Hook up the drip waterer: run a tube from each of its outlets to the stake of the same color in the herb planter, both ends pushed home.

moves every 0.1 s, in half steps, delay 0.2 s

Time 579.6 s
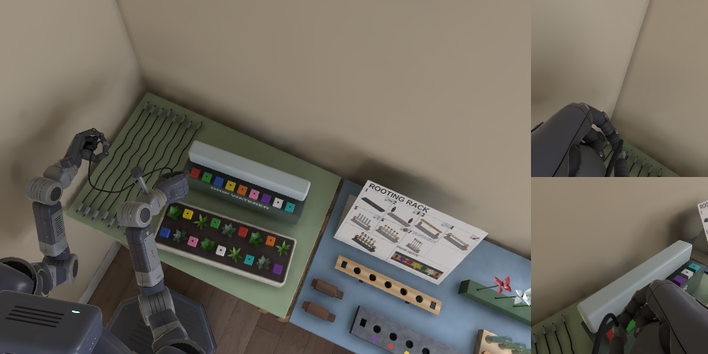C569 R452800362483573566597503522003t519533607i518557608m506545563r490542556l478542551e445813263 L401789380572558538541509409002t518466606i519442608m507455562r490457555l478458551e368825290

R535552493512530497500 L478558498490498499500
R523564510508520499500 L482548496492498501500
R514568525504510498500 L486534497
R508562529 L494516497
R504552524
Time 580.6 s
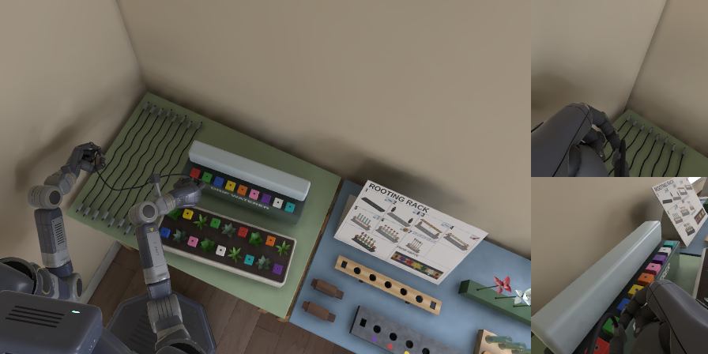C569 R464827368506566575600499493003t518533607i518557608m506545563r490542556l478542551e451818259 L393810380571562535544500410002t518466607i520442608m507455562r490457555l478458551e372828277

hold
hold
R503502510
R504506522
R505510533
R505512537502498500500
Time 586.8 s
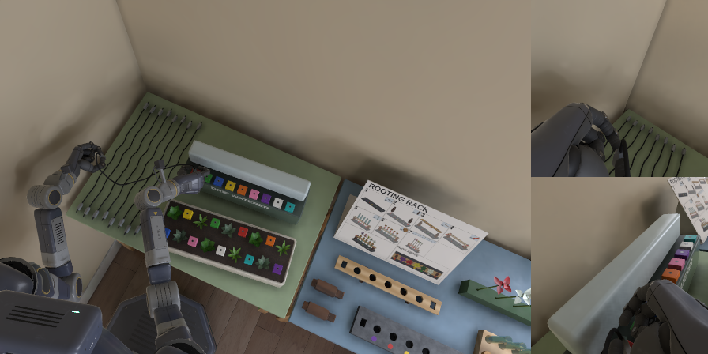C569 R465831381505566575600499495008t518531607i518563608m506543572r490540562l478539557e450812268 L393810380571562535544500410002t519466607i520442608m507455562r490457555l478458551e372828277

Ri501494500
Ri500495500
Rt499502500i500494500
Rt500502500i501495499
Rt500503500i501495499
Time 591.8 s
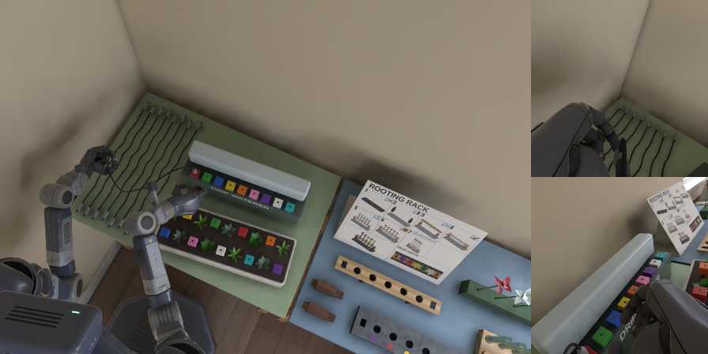C569 R465814357504566575600499496012t518528607i517566608m506544574r490540566l479539559e451820254 L404813378571565527540494409002t520466607i519442608m507455562r490457555l478458551e372828278

R574432460500484500500 L593522472485506507500e500496524
R578436461500484500500 L595520464487506507500
R580438459500484500500 L594518460489504509500
R580440459502482500500 L594516456491502509500
R582442459502482500500 L593512450495502510500
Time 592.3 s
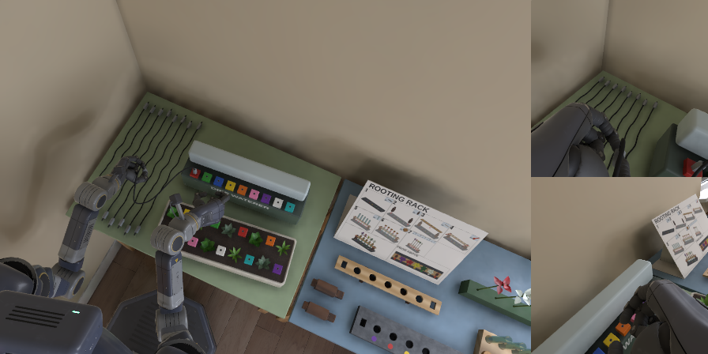C569 R484796346493566575600500510011t518528607i517566608m506544574r490540566l479539559e455822252 L429820371568572514535484408002t519466607i519442608m507455562r490457555l478458551e372827283

R584448457500482500500 L589508445497500510500
R586452455500482500500 L587504443499500508500
R588458453502480500500 L584498439506498504500
R590466454502480500500 L580494433508498503500e528492526
R592476454500480500500 L576486428510498501500e532490527
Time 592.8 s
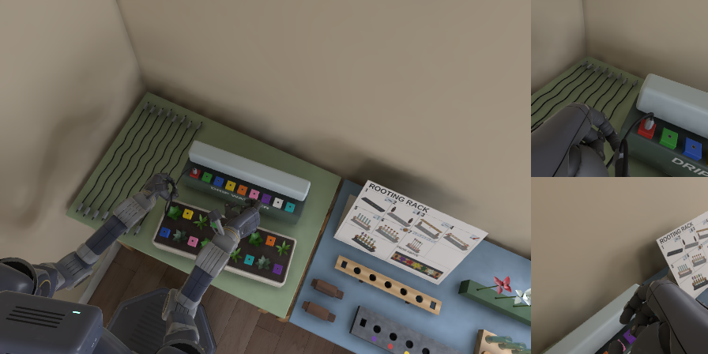C569 R506781335479565573596500527011t518528607i517566608m506544574r490540566l479539559e461818263 L453823357562578511537484408002t519466607i519442608m507455562r490457555l478458551e377826291

R594486454500478500500 L572482428512496499500e538488521
R594496452502478500500 L569480424514496495500e541488516
R595504450502480500500 L565474421517498491500
R592512452500480500500 L557468419517498487500
R590522454500480500500 L551468416517498483500
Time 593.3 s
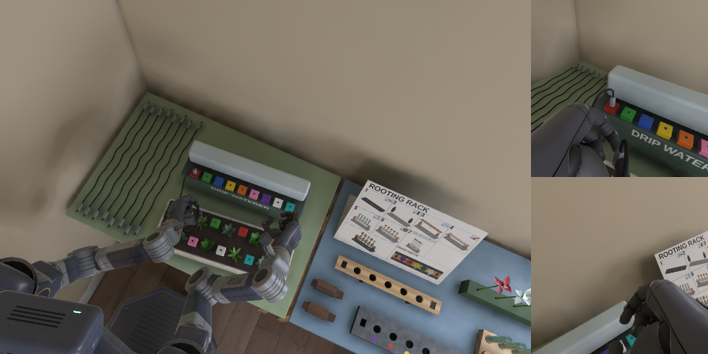C569 R532777322465564568589500545011t518528607i517566608m506544574r490540566l479539559e480809277 L474819338562575523540495408002t519466607i519442608m507455562r490457555l478458551e386823296

R590530454502480500500 L549476422518498481500
R588534455502482500500 L548490432515500483500
R582536459500482500500 L543522464509500489500
R574538462500484500500 L538552497e506498501
R563536467500486500500 L529560513e502498504
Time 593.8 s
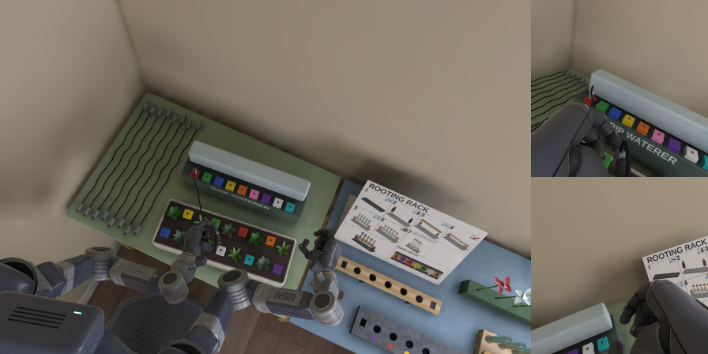C569 R557785309452563561579501562011t518528607i517566608m506544574r490540566l479539559e502803275 L489813318572561534541504409002t519466607i519442608m507455562r490457555l478458551e398821295

R555532473500488500500 L521552514t501487493i502513493
R544526476500490498500 L517542508t501484491i502515491
R534518481500494498500 L514532505t500488494i502511494
R517510489 L506516503
R504502496500500500500 L498504502
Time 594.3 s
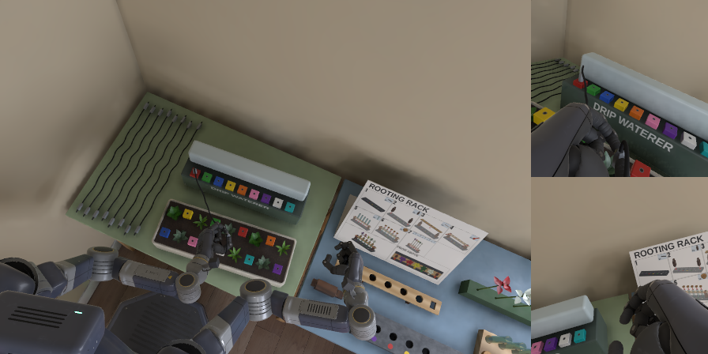C569 R573794301444563555570500571011t518528607i517566608m506544574r490540566l479539559e516798268 L497827321572560535541503409002t518466607i519442608m507455562r490457555l478458551e399820295

L496500500t501489494
hold
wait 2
R496498500 L496498500
R494498501 L494498501
hold
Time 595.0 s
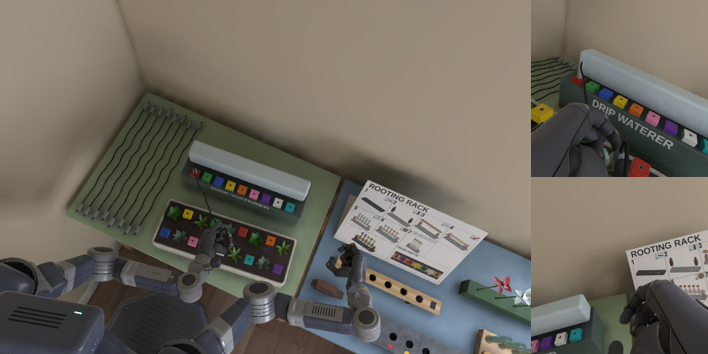C569 R574795301444563554570501572011t518528607i517566608m506544574r490540566l479539559e518798266 L497829321572560535541503409002t518465607i520442609m507455562r490457556l478458551e399821295

hold
hold
L510498505498498504500
L521498510493496507500
L531498515491496509500
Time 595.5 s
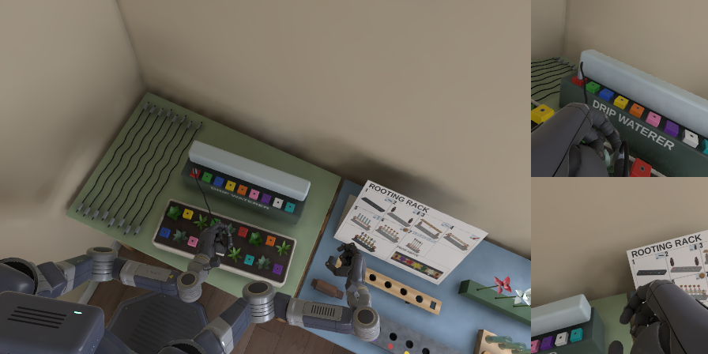C569 R574795301444563554570501572011t518528607i517566608m506544574r490540566l479539559e518798266 L497828321572560535541503409002t518465607i520442609m507455562r490457556l478458551e398821295

L537500517491496511500
L535506515491498509500
L529510513493498507500
L519514510496498504500
L511512507
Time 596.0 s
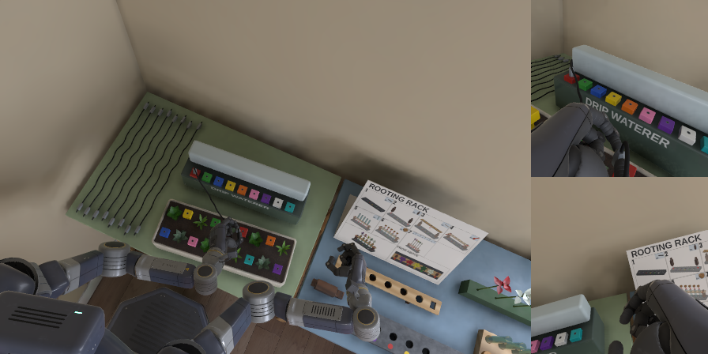C569 R574795301444563554570501571011t518528607i517566608m506544574r490540566l479539559e518798266 L505830326565569532544500410002t518465607i520442609m507455562r490457556l478458551e410814298

L504514502
L500510500
L496508498
L496506498
hold
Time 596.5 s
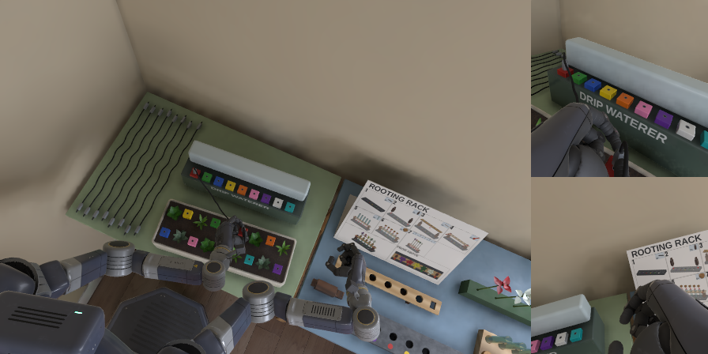C569 R574795301444563554570501572011t518528607i517566608m506544574r490540566l479539559e518798266 L509834327564570531545499411002t518465607i520442609m507455562r490457556l478458551e413813298

hold
L498504500t501485492i501514491
L498506500t502483490i502516490
L498508500494494503500t502481488i502517488
L498508502487490507500t502479487i501519487
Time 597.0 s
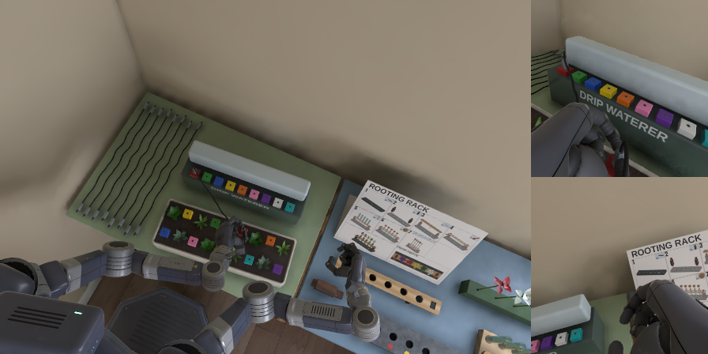C569 R574795301444563554570501572011t518528607i517566608m506544574r490540566l479539559e518798266 L509834327564570531545499411002t518465607i520442608m507455562r490457556l478458551e413813298

L496510500498498496500t503477485i504521485
L494510496511508485500
L496510496506514501500
L502510498498512518500
L502510496505502506500
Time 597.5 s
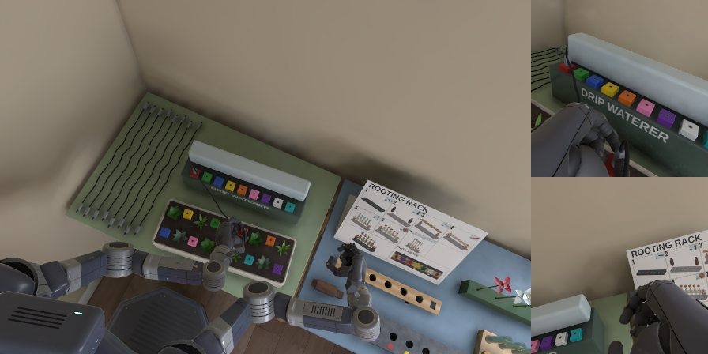C569 R574795301444562554570501572011t518528607i517566608m506544574r490540566l479539559e518798266 L508835327566568532546498411002t518465607i518442608m507455562r490457556l478458551e411814298

L497510492513494489500
R498498498 L497510494503494492500e498502500
L498508498490498501500
hold
L500506498496500502500
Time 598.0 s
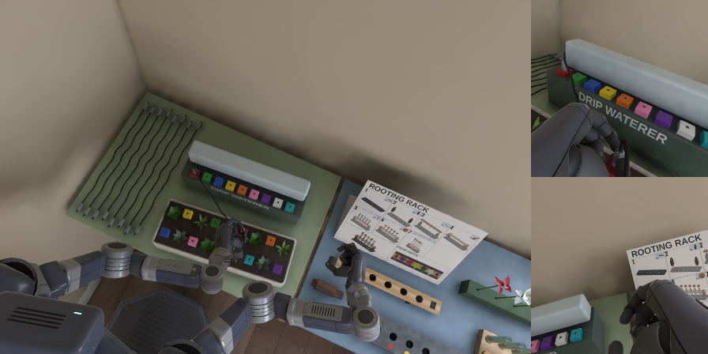C569 R574795301444563554570501572011t518528607i517566608m506544574r490540566l479539559e518798266 L508835327565568534544502410002t519465607i518442608m507455562r490457556l478458551e411814298

L500506496498500502500
hold
L498506496498500502500
L500508496492494505500
L502510496490490505500
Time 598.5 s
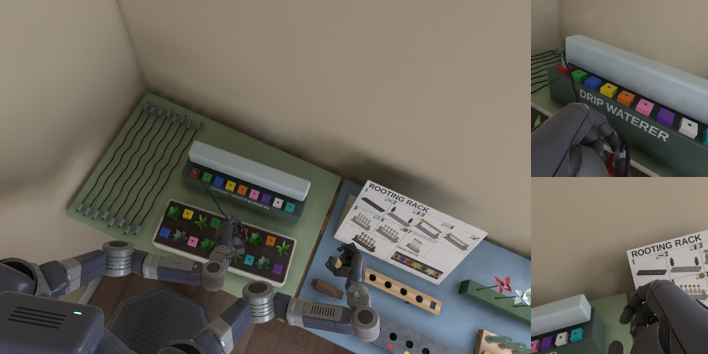C569 R574795301444563554570501572011t518528607i517566608m506544574r490540566l479539559e518798266 L509835328564570532545499411002t519465607i518442608m507455562r490457556l478458551e412813298

L498512496499498494500
L495512494509508487500
L497510494506514501500
L502510496501514516500
L500510496505504506500
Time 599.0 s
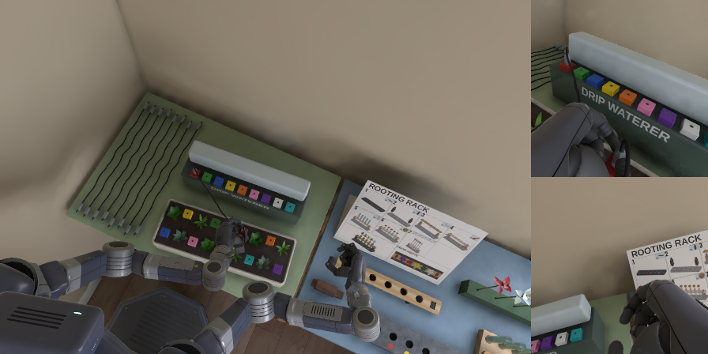C569 R574795301444563554570501572011t518528607i517566608m506544574r490540566l479539559e518798266 L508836328566568532546498411002t519465607i518442608m507455562r490457556l478458551e412814298

L497510494511492489500
L497510494503492492500
L500510496492498503500
L500508498490500505500
L500510496
